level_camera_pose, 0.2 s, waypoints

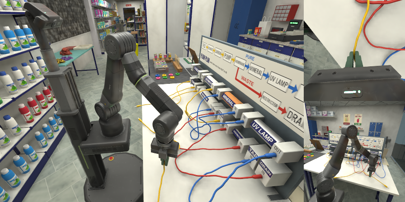R 32 580 434, -1 100 1, 95 1 -31, 5. Base. Camera 635, -2 51 86, 100 5 0
R508645359499600501595501469005 B500500500

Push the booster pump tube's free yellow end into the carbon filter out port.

R508652356500600500597500474005
